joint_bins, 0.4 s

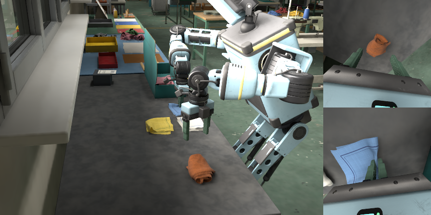R joints 122 37 -115 124 79 -69 85, 390 -143 16, 2 0 -100, 7 -100 0, 8. L joints 134 72 -103 97 95 -92 -42, 483 464 161, 0 1 -100, -92 -40 0, 80. Torso joints 397. Base. Camera 801 1470 710, -17 -90 -40, -98 18 2

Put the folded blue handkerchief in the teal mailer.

138 129 138 132 146 119 125 11 128 128 128 128 128 128 128 185 128 128 128 128
